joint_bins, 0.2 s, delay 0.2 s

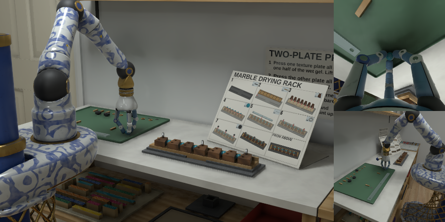R joints -34 44 -35 112 41 38 42, 487 48 24, -1 1 -100, 36 -93 -1, 16, tips 0 -15 147, 15 9 147, -14 8 147. Torso joints 532. Base. Camera -942 -1125 597, 80 54 -26, 56 -83 -1

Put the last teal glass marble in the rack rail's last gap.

125 123 124 129 124 132 131 0 128 129 128 127 127 128 129 128 128 128 128 128 128
